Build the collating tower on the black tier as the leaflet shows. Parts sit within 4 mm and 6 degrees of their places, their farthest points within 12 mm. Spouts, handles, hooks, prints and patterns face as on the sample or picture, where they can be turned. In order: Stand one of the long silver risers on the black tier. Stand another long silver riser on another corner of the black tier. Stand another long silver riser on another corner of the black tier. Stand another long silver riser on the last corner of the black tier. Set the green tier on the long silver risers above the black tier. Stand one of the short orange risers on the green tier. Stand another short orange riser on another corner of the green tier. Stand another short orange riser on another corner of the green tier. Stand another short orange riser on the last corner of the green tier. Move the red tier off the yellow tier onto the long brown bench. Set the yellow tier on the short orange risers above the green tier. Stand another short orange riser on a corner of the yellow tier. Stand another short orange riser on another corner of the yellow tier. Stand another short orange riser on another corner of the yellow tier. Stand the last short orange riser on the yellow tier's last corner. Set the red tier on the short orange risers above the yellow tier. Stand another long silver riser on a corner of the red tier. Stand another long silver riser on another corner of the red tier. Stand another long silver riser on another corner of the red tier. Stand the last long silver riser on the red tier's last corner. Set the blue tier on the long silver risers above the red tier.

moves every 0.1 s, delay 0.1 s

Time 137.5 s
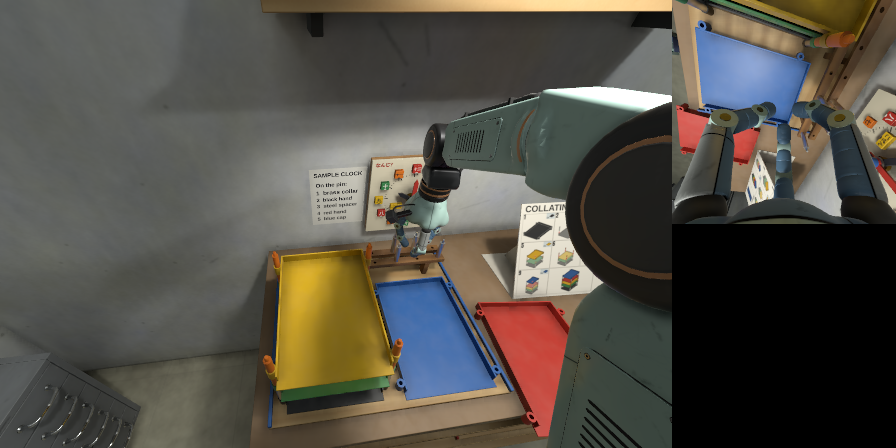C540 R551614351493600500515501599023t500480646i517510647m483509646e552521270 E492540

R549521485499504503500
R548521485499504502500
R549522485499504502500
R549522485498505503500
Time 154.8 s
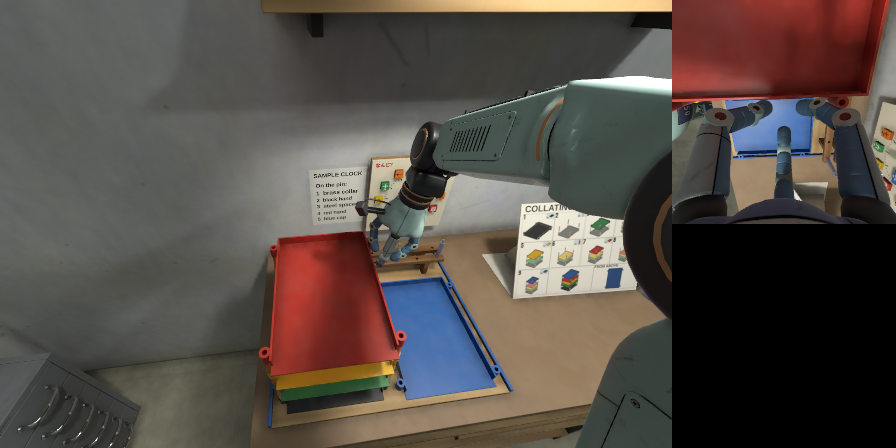C540 R528610346478598498538510592032t500476646i521512646m479512647e548519266 E492540

R521526540501494493500
R521526539502495493500
R521525540502495493500
R521525540502495493500
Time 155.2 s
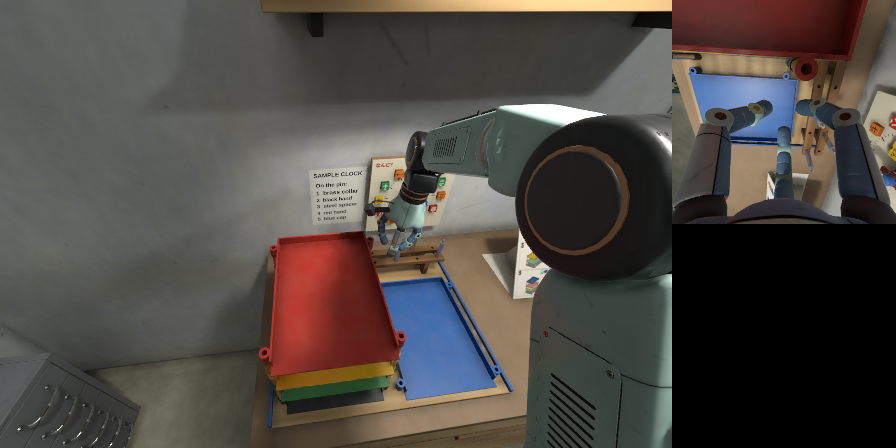C540 R538621364488599498531505595032t500476646i521512646m479512647e548529284 E492540

R521526540502495493500
R520526539502494493500
R517524533501495494500
R511520522501497496500
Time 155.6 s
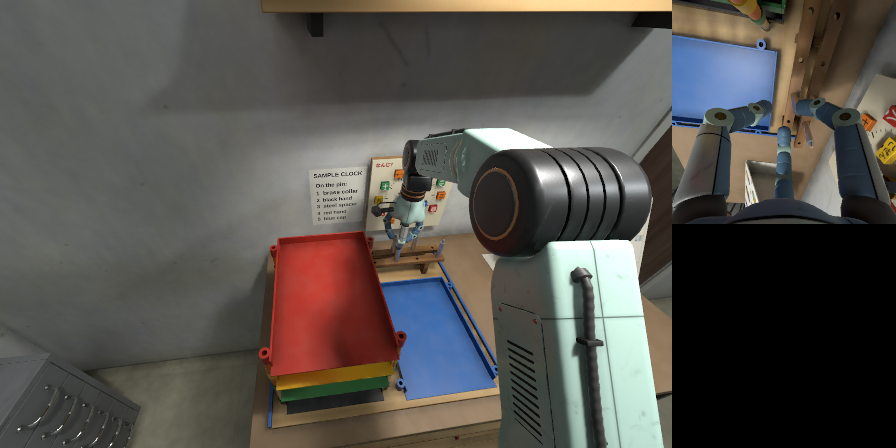C540 R547632380498600498524502597032t500476646i521512646m479512647e549541298 E492540

R506516512
R502508503501500499500
R501502500501500499500
hold
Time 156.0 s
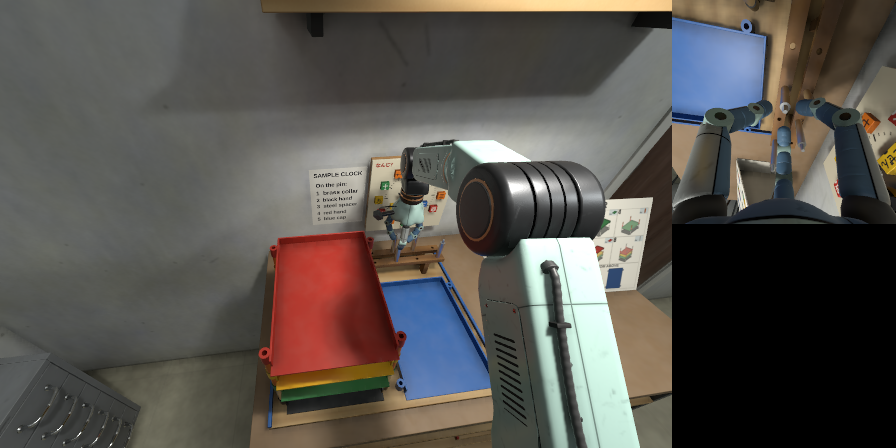C540 R548636383500600499523501597032t500476646i521512646m479512647e549545301 E492540

hold
hold
R499509500t500505500i496498500m505497500
R499518500
R499521500t500505500i496498500m505497500
